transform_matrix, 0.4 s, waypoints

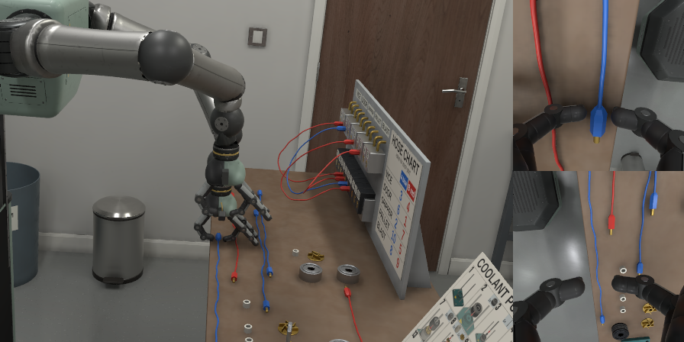R 513 -168 180, 4 -2 -100, 100 0 4, 25, tips 0 -23 129, 23 100 132, 0 21 130, -23 103 129. L 510 64 -1, 4 1 -100, -100 0 -4, 23, tips 0 22 127, 23 -102 129, 0 -19 130, -23 -102 129. Base. Camera 478 -1592 818, 7 94 -34, 100 -4 9
right matrix: -0.004 0.999 0.044 0.513 1.000 0.004 -0.016 -0.168 -0.016 0.044 -0.999 0.180; gripper: 0.025; thumb: 0.000 -0.023 0.129; index: 0.023 0.100 0.132; middle: 0.000 0.021 0.130; ring: -0.023 0.103 0.129
left matrix: 0.001 -0.999 0.036 0.510 -1.000 0.000 0.009 0.064 -0.009 -0.036 -0.999 -0.001; gripper: 0.023; thumb: 0.000 0.022 0.127; index: 0.023 -0.102 0.129; middle: 0.000 -0.019 0.130; ring: -0.023 -0.102 0.129
base: 0.000 0.000 0.000

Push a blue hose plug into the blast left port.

right matrix: -0.004 0.999 0.043 0.514 1.000 0.005 -0.017 -0.168 -0.017 0.043 -0.999 0.179; gripper: 0.026; thumb: 0.000 -0.022 0.129; index: 0.023 0.104 0.128; ring: -0.023 0.102 0.130
left matrix: 0.001 -0.999 0.040 0.510 -1.000 0.000 0.017 0.064 -0.017 -0.040 -0.999 -0.004; gripper: 0.012; thumb: 0.000 0.018 0.129; index: 0.023 -0.103 0.129; middle: 0.000 -0.012 0.131; ring: -0.023 -0.102 0.130
